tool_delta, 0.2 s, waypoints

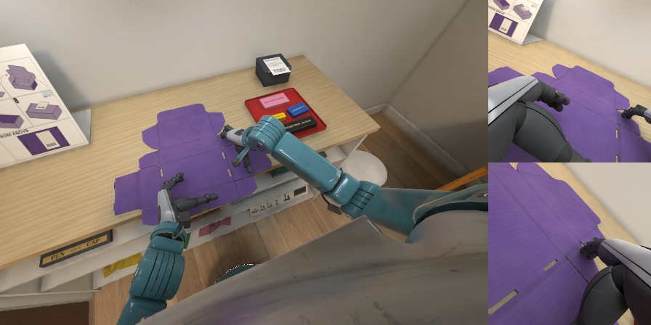R -27 532 368, -5 100 -1, -54 -2 84, 96, tips 15 -37 106, 21 130 107, 4 133 107. L -127 456 214, 50 50 70, 84 -9 -54, 96, tips 15 12 123, 21 -106 124, 4 -106 125. Base. Camera 529, 0 84 54, 100 0 0

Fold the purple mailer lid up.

R507475505503500491500t500500501i500500500m501492504 L500500500 B500500500
